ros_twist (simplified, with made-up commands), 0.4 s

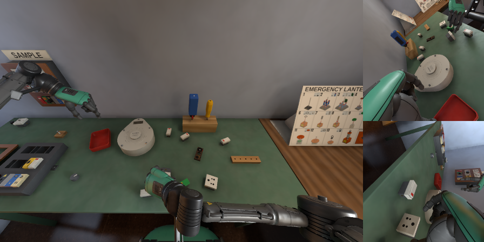R 311 71 66, 64 -9 -76, 13 99 0, 41, tips 15 8 125, 15 85 126, 6 44 74, -10 40 66, -22 40 59. L 533 412 175, -1 -1 -100, -9 100 -1, 43, tips 15 -7 125, 15 -87 126, 6 -44 74, -10 -40 66, -22 -39 59. Base. Head 0 38. Camera 133 0 537, 72 0 -70, 0 -100 0

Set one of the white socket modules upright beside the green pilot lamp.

right_twist: {linear: {x: 0.037, y: -0.006, z: -0.070}, angular: {x: 0.00, y: -0.01, z: 0.03}}
right_gripper: {position: 0.041}
right_thumb: {thumb_x: 0.000, thumb_y: 0.000, thumb_z: 0.000}
right_index: {index_x: 0.000, index_y: 0.000, index_z: 0.000}
right_middle: {middle_x: 0.000, middle_y: 0.000, middle_z: 0.000}
right_ring: {ring_x: 0.000, ring_y: 0.000, ring_z: 0.000}
right_little: {little_x: 0.000, little_y: 0.000, little_z: 0.000}
left_twist: {linear: {x: 0.000, y: 0.000, z: 0.000}, angular: {x: 0.00, y: 0.00, z: 0.00}}
left_gripper: {position: 0.043}
left_thumb: {thumb_x: 0.000, thumb_y: 0.000, thumb_z: 0.000}
left_index: {index_x: 0.000, index_y: 0.000, index_z: 0.000}
left_middle: {middle_x: 0.000, middle_y: 0.000, middle_z: 0.000}
left_ring: {ring_x: 0.000, ring_y: 0.000, ring_z: 0.000}
left_little: {little_x: 0.000, little_y: 0.000, little_z: 0.000}
cmd_vel: {linear: {x: 0.000, y: 0.000}, angular: {z: 0.000}}
head: {pan: 0.00, tilt: 0.00}
